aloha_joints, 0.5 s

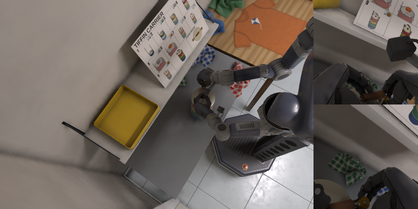R joints -50 18 1 86 -32 -85 59, 434 54 255, 0 0 -100, 98 -22 0, 13, tips 12 31 123, 25 57 125, 5 60 125, -10 43 56, -22 42 51. L joints 46 -28 -10 110 65 -64 -16, 384 140 302, 30 -83 -47, -94 -34 0, 10, tips 15 -35 124, 24 -60 126, 6 -60 125, -10 -43 56, -22 -42 51. Torso joints 842. Base. Camera 207 580 1484, 29 -21 -93, -82 -55 -13
[0.795, -0.481, -0.177, 1.915, 1.127, -1.123, -0.271, 0.11, 0.015, -0.035, 0.124, 0.024, -0.060, 0.126, 0.006, -0.060, 0.125, -0.010, -0.043, 0.056, -0.022, -0.042, 0.051, -0.865, 0.318, 0.013, 1.494, -0.565, -1.478, 1.031, 0.13, 0.012, 0.031, 0.123, 0.025, 0.057, 0.125, 0.005, 0.060, 0.125, -0.010, 0.043, 0.056, -0.022, 0.042, 0.051, 0.842, 0.000, 0.000, 0.000]

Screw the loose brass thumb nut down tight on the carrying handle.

[0.795, -0.482, -0.177, 1.917, 1.125, -1.124, -0.270, 0.00, 0.017, -0.052, 0.118, 0.022, -0.053, 0.123, 0.005, -0.046, 0.118, -0.010, -0.043, 0.055, -0.021, -0.041, 0.052, -0.864, 0.321, 0.013, 1.492, -0.561, -1.479, 1.029, 0.23, 0.012, 0.025, 0.124, 0.024, 0.062, 0.125, 0.005, 0.065, 0.125, -0.010, 0.043, 0.056, -0.021, 0.042, 0.051, 0.842, 0.000, 0.000, 0.000]
